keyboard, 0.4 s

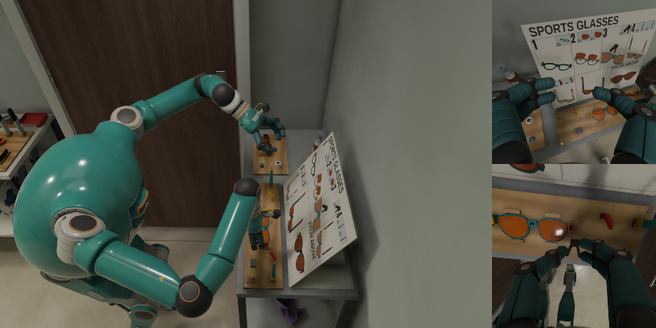R 11 949 652, 11 99 1, 12 0 -99, 17, tips 0 -18 145, 12 15 146, -12 16 147. L 88 742 870, 73 62 -29, -36 -1 -93, 51, tips 0 34 131, 12 -33 132, -12 -34 132. Camera 1010, -2 69 72, 100 2 0

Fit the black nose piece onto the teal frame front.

R> d15 f14 w66 x15 thumb 0 1 0 index 0 -1 0 L> x1
